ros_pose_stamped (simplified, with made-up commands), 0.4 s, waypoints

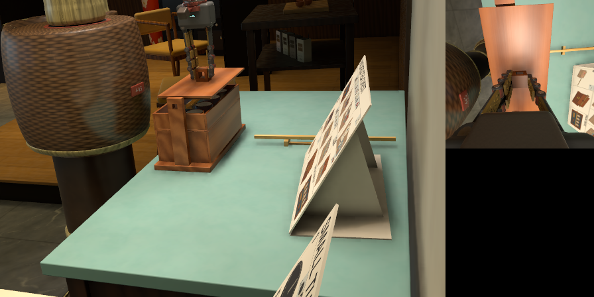R 362 91 1011, 1 2 -100, 99 11 1, 33. Base. Camera 1029 -1159 1313, -42 84 -35, 90 42 -9
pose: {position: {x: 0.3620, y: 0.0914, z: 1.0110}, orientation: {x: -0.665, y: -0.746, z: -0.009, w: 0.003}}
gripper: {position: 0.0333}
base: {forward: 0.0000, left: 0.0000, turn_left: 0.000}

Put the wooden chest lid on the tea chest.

pose: {position: {x: 0.3420, y: 0.0894, z: 0.9785}, orientation: {x: -0.665, y: -0.747, z: -0.008, w: -0.001}}
gripper: {position: 0.0224}
base: {forward: 0.0001, left: 0.0005, turn_left: 0.000}
